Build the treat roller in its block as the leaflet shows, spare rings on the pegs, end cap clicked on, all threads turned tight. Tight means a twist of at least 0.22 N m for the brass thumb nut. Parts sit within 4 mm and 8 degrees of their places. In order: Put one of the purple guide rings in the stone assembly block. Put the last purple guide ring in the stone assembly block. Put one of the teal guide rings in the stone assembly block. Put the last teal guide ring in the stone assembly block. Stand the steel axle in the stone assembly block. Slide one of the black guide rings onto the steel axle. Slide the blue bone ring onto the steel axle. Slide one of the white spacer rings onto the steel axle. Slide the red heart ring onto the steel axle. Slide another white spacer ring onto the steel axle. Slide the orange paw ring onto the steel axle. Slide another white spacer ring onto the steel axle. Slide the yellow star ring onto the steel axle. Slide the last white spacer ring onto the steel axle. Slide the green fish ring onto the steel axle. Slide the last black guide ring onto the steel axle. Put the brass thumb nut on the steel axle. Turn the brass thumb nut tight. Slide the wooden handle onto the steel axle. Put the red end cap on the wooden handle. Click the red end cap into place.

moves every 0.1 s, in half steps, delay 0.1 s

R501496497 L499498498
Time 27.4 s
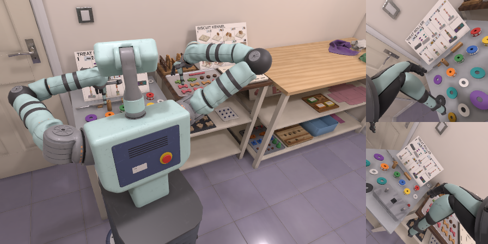C541 R505655506500600500449500586081t513490603i518589604m503590605e574594440 L416676486500600500551500414081t513510603i518411604m503410605e363642430

hold
L500496496i501500500
L500496496m501500500
Li502500500m502500500
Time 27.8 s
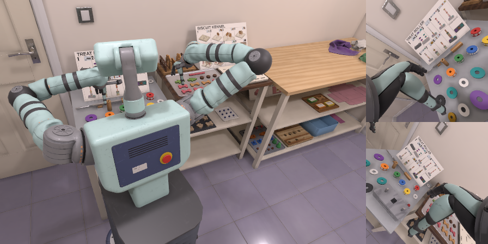C541 R506655506500600500449500586081t513490603i518589604m503590605e574594440 L416676486500600500551500414081t513510603i518411604m503410605e363642430

hold
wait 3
R497498499 L498494496i500501500
R489502517e506512545 L490484494t500494501i500509501m500506500
R477504542e515530585 L479470491t500489501i500514501m500512500
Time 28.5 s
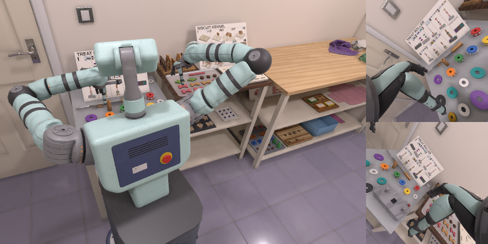C541 R505655507500600500449500586081t513490603i518589604m503590605e573594441 L416675485500600500551500414081t513510603i520412604m505411605e363641430

R467510568e508546619 L466456489t500488501i500514501m500512500
R460512581e494550626 L458448486t500488500i500512500m500512500
R464510572e490552606 L463452486t500489500i500511500m500512500
R472508554e491550580 L473462488t500488500i500511500m500512500
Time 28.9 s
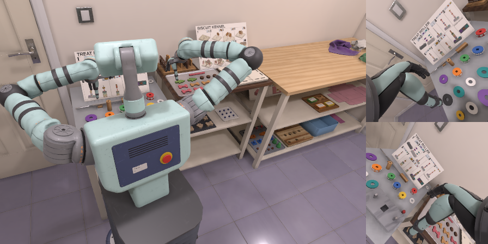C541 R497658522500600499449501586081t513490603i518589604m503590605e574603463 L408666483500600500551500414057t513496605i520429606m505425605e359637424

R478506544e483534557 L477468487t500487500i500505500m500512500
R484504545e466492530 L480468488i500505500m500505500
R487512564e445462521 L478470489t500497500i500504500m500505500
R497520582 L476472490t500498500m500503500
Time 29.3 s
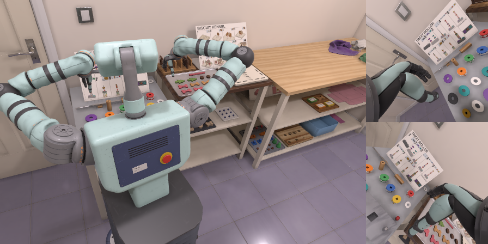C541 R493660534500600499449501586081t513490603i518589604m503590605e570608475 L404659481500600500551500414034t513484605i520437606m505436605e356633420

R535524568 L484482495t500494499i500504499m500505499
R578522539 L496492497t500499500i500501500m500501500
R602520510
R604518491e596686496 Lt500502500i500499500
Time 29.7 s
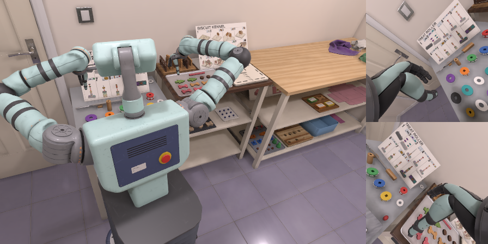C541 R503666547500600499449501586081t513490603i518589604m503590605e569610478 L401657481500600500551500414028t513481604i520440605m505440605e354631417

R601518481
R603514480 L496498497
R582508483
R561506487
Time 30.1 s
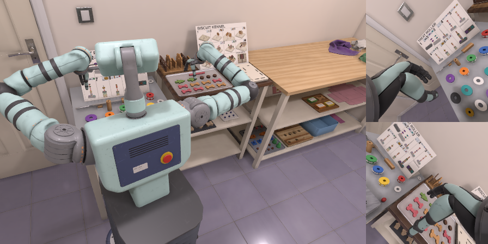C541 R526670545499600500449499586081t513490603i518589604m503590605e585647474 L401657481500600500551500414030t513482604i520440605m505439605e354631417

R536502491
hold
hold
R498496496
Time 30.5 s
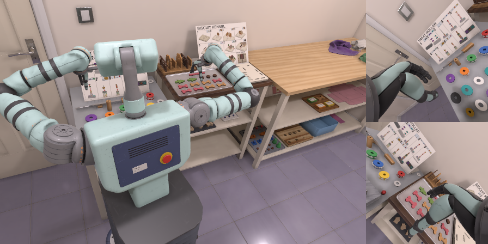C541 R532671544499600500449500586081t513490603i518589604m503590605e588653470 L401657481500600500551500414030t513482604i520440605m505439605e354631417

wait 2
L500496496
R497492495 L499494494
hold
R497494495
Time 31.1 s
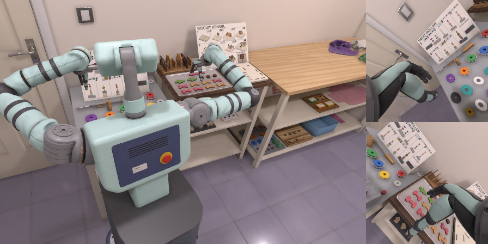C541 R532671544500600500449500586081t513490603i518589604m503590605e588653470 L401656480500600500551500414030t513482604i520440605m505439605e354631417

hold
hold
hold
B500501497
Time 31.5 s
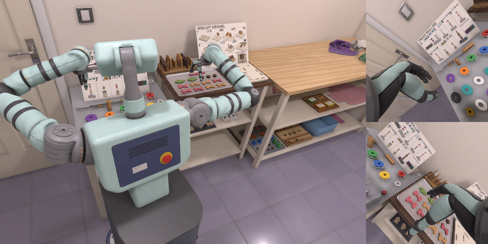C541 R532671543500600500449500586081t513490603i518589604m503590605e588652470 L401656480500600500551500414030t513482604i520440605m505439605e354631417

B499503489
B498506480
B497508471
B496511463
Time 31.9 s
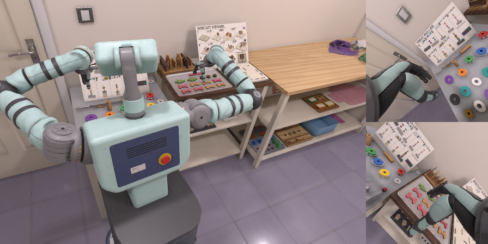C541 R537671540500600500453500588081t513490603i518589604m503590605e589652466 L404656482500600500547500412030t513482604i520440605m505439605e354631420

B496513454
B496515447
B495517441
B494519435
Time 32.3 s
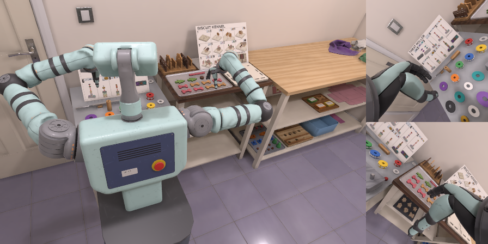C541 R555671525500600500466500594081t513490603i518589604m503590605e595652446 L414656488500600500534500406030t513482604i520440605m505439605e356631432

B494521430
B494522426
B493523423
B493523420
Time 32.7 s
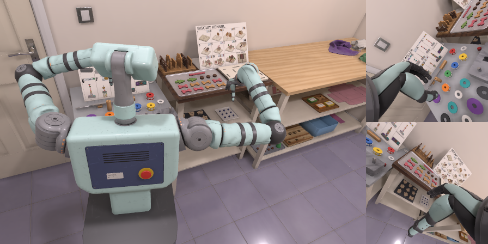C541 R576670498500600500488500599081t513490603i518589604m503590605e598652414 L431656492500600500512500401030t513482604i520440605m505439605e361631451

B494523419
B494523420
B493523421
B493523423
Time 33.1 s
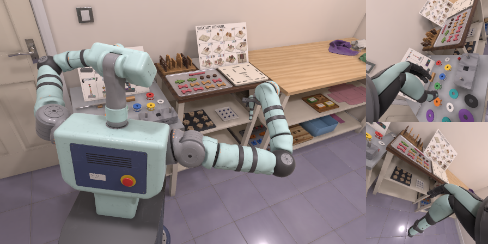C541 R593671464500600500512500599081t513490603i518589604m503590605e593652376 L451656494500600500488500401030t513482604i520440605m505439605e373631470

B494522426
B494520430
B494519435
B495517441
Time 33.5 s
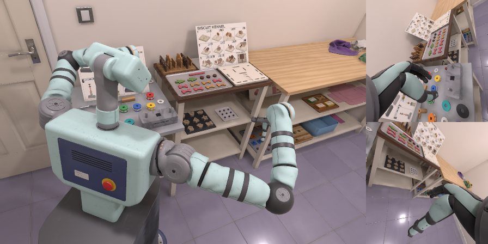C541 R599670430500600500534500594081t513490603i518589604m503590605e580652344 L468656491500600500466500406030t513482604i520440605m505439605e387631485

B496515447
B496513455
B496511463
B497509471
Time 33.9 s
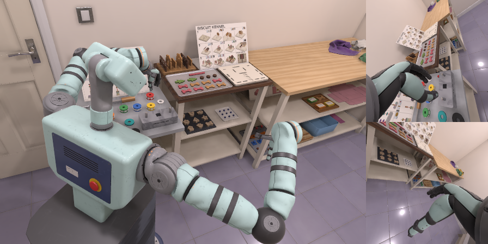C541 R600671406500600500548500588081t513490603i518589604m503590605e567653323 L479656487500600500452500412030t513482604i520440605m505439605e400631494

B498506480
B499503489
hold
hold
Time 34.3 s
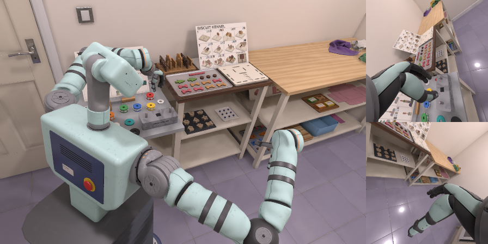C541 R599670398500600500553500585081t513490603i518589604m503590605e560653315 L483656485500600500447500415030t513482604i520440605m505439605e405631497

hold
hold
hold
L476502511499496494500
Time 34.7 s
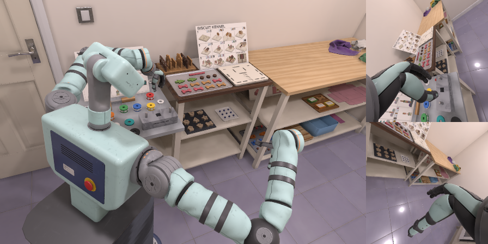C541 R599671398500600500553500585081t513490603i518589604m503590605e560652315 L483656485500600500447500415030t513482604i520440605m505439605e405631497

L454508525495490487500
L432512537491486480500
L417514548491482475500e382550496
L408518553490480474500e371554482
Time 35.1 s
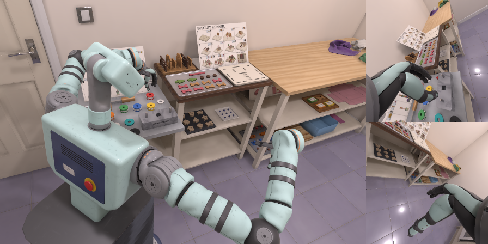C541 R599671398500600500553500585081t513490603i518589604m503590605e560652315 L472659491512599496455502411030t513482604i520440605m505439605e392635497

L408520553487480473500e369544465
L408520553489480472500e365526446
L408520553490480474500e368508431
L416518546489482476500e389492426
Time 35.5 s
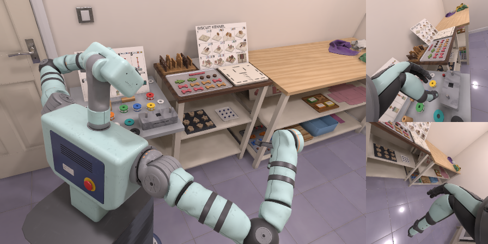C541 R599670398500600500553500585081t513490603i518589604m503590605e560653315 L453663502534594492469503405030t513482604i520440605m505439605e362644489

L425516541490484478500e410466424
L433516539491484480500e429464429
L439516534492486481500e446508443
L439516534494486481500e460566460
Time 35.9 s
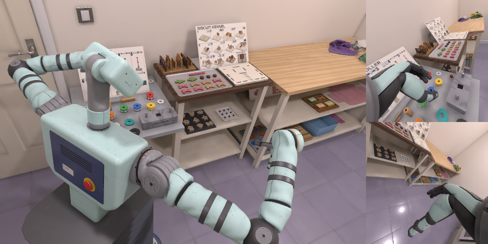C541 R599670398500600500553500585081t513490603i518589604m503590605e560653315 L438666511550586491481501402030t513482604i520440605m505439605e341639472

L428516539493484479500
L416520546489482476500
L408528548488480474500
L409530550489478472500
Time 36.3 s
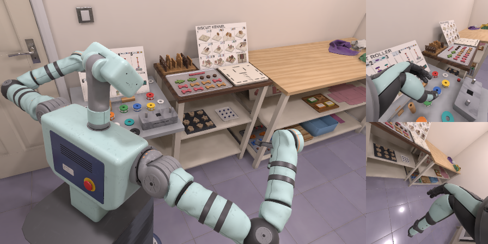C541 R599670398500600500553500585081t513490603i518589604m503590605e560652315 L422670520565576493493497400030t513482604i520440605m505439605e333657461

L411532549489478472500
L412534548489478472500e503572460
L415538549489478472500
L417540548487480473500
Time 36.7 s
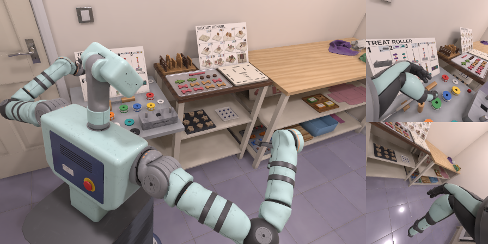C541 R599670398500600500553500585081t513490603i518589604m503590605e560652315 L402677531581559500507490401030t513482604i520440605m505439605e331673450

L416540546487480473500
L417540548489480472500
L419540547489480472500
L419540547489478472500e524534507
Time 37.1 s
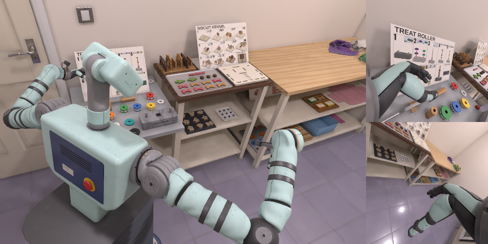C541 R599670398500600500553500585081t513490603i518589604m503590605e560652315 L383685542591541508519479404030t513482604i520440605m505439605e333683446

L419542547489478472500e527530517
L420540546489480472500e530522525
L421540548489480472500
L423540547487480473500
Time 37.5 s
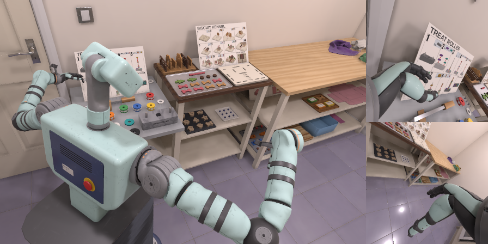C541 R599670398500600500553500585081t513490603i518589604m503590605e560652315 L365694553595522521527466410030t513482604i520440605m505439605e338689449

L423538547487480473500
L426536548490480474500
L448530542492482477500
L489520534494488485500
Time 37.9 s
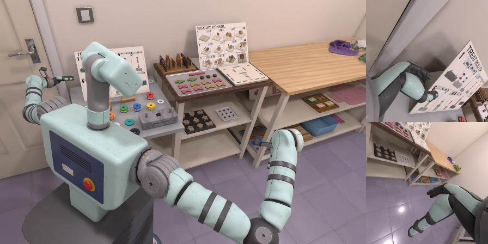C541 R599670398500600500553500585081t513490603i518589604m503590605e560652315 L347702563594504533531454417030t513482604i520440605m505439605e345687461

L513508525496494493500
L513500511
hold
hold
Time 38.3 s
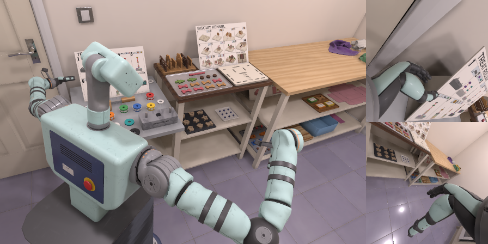C541 R599670398500600500553500585081t513490603i518589604m503590605e560652315 L348704568593500537532450419030t513482604i520440605m505439605e349684467

hold
hold
hold
L504496498
L504496498
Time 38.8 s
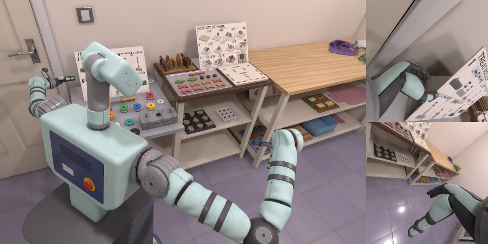C541 R599670398500600500553500585081t513490603i518589604m503590605e560652315 L348704568593500537532450419030t513482604i520440605m505439605e349684467

hold
hold
L515496503
L531496510
L536496512499500498500
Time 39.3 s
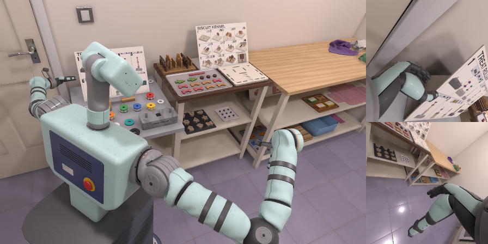C541 R599670398500600500553500585081t513490603i518589604m503590605e560652315 L350704568593500537532450419030t513482604i520440605m505439605e349685467

L538498511
L536496512
L531496510
L518496504
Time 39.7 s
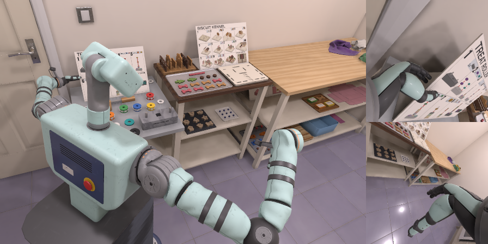C541 R599670398500600500553500585081t513490603i518589604m503590605e560652315 L358704572593500537532450420030t513482604i520440605m505439605e352687468

hold
L499498498
hold
hold
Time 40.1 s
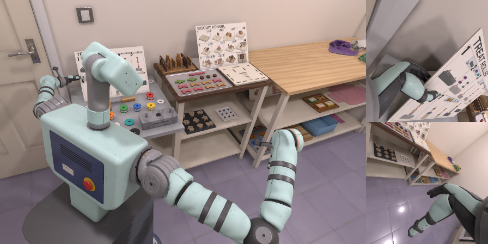C541 R599670398500600500553500585081t513490603i518589604m503590605e560652315 L360704573593500537532450420030t513482604i520440605m505439605e353688468

Lt500498500i500502500m500503500
Lt500495500i500504500m500505500
Lm500505500
Lt500496500i500504500m500505500
Lt500496500i500504500m500505500
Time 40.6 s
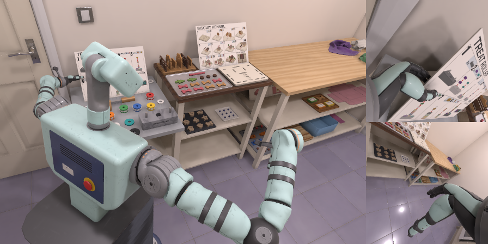C541 R599670398500600500553500585081t513490603i518589604m503590605e560652315 L360704573593500537532450420023t513479604i520443605m505443605e353688468

Li500504500m500505500
Lt500497500i500504500m500505500
Lt500497500i500504500m500505500
Lt500496500i500504500m500505500
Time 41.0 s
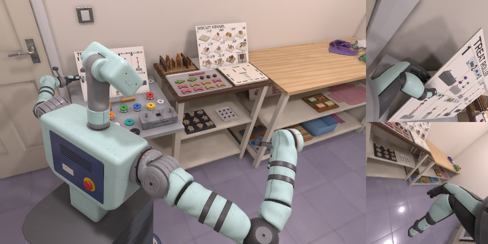C541 R599670398500600500553500585081t513490603i518589604m503590605e560652315 L360704573593500537532450420015t513475604i520447605m505449605e353688468

Lt500496500i500505500m500505500
Lt500496500i500505500m500505500
Lt500496500i500505500m500505500
Lt500496500i500505500m500502499
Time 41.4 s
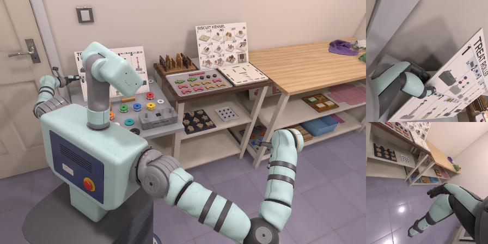C541 R599670398500600500553500585081t513490603i518589604m503590605e560652315 L360704573593500537532450420006t513471604i520452605m505454606e353688468

Lt499496500i500505500m500500499
Lt500498499i500501499m500502498
Lt500494498i499502498m500505498
Lt501490496i498504497m499507497
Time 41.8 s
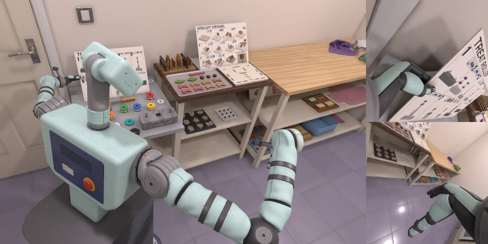C541 R599670398500600500553500585081t513490603i518589604m503590605e560652315 L360704573593500537532450420001t513469605i520456606m505455605e353688468

Lm499506498
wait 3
Li500503499
L496496497
L483496489
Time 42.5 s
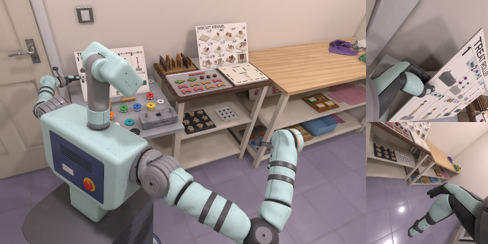C541 R599670398500600500553500585081t513490603i518589604m503590605e560652315 L360704573593500537532450420000t513468604i519457605m505457605e353688468

L469496481
L459496475
L458496473
L459496475
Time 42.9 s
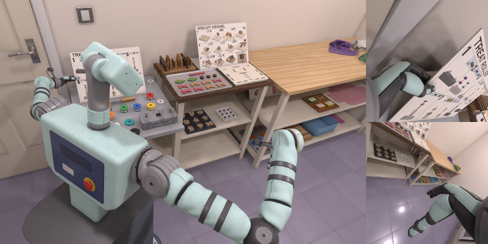C541 R599670398500600500553500585081t513490603i518589604m503590605e560652315 L353704568593500537532450420000t513468604i520457605m505457605e350687466

L457496476
L457496476
L459498475
L461496475
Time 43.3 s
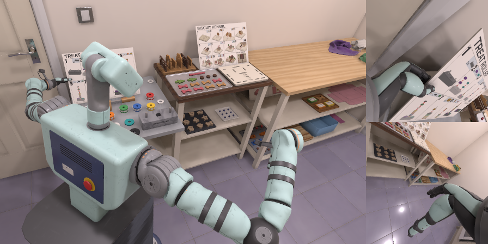C541 R599670398500600500553500585081t513490603i518589604m503590605e560652315 L344704563593500537532450420000t513468604i520457605m505457605e347686463

L465496478
L479496486
L493496495
hold
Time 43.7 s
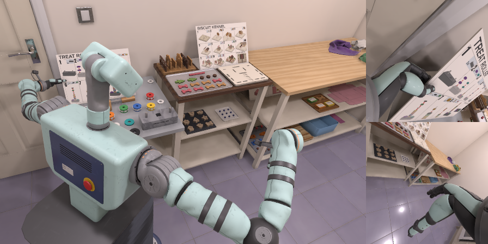C541 R599670398500600500553500585081t513490603i518589604m503590605e560652315 L338704560593500537532450420000t513468604i520457605m505457605e344684462

hold
Lt501493497i499502499m500504498
Lt500497499i500501499m500502499
Lt500501500i500499500m500499500
Lt500501500i500498500m500498500
Lt500502500i500498500m500498500
Lt500502500i500497500m500497500
Lt500506500i500493500m500493500
Lt500511500i500488501m500487500
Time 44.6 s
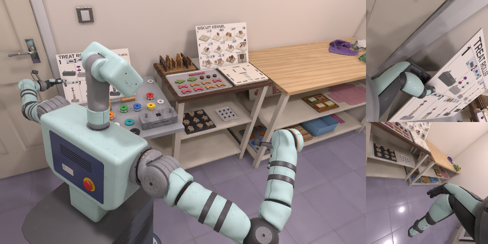C541 R599670398500600500553500585081t513490603i518589604m503590605e560652315 L338704560593500537532450420004t512471604i520454604m505454605e344684462

Lt500516500i500483501m500484500
Lt500519500i500481501m500481500
Lt500520500i500481500m500480500
Lt501519501i500481500m500480500
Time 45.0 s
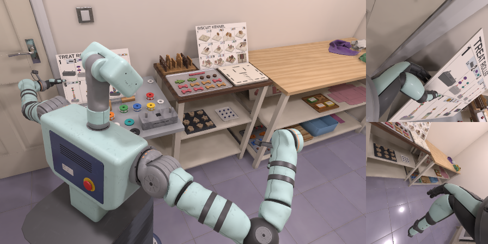C541 R599670398500600500553500585081t513490603i518589604m503590605e560652315 L338704560593500537532450420035t512485604i520438606m505438606e344684462

Lt501513500i500486500m500486500
hold
Lt500502499
hold
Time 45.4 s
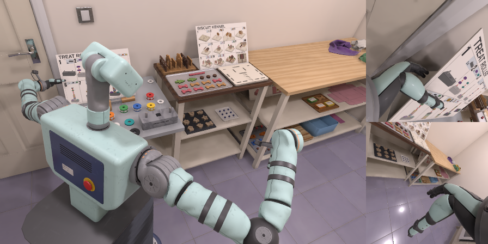C541 R599670398500600500553500585081t513490603i518589604m503590605e560652315 L338704560593500537532450420072t513503605i520419606m505419606e344684462

L496498497
L481498490
L463496482
L445496471500502504500
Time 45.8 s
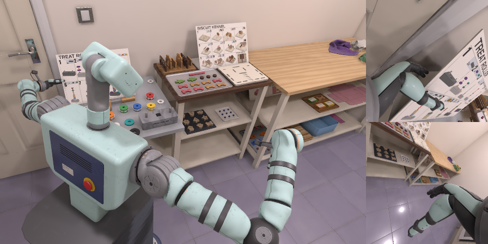C541 R599670398500600500553500585081t513490603i518589604m503590605e560652315 L337704559593500537532450420074t513504604i520418606m505418606e344683463

L441498459501504511500
L465500453502508520500
L496502447503512530500
L515500444505514534500
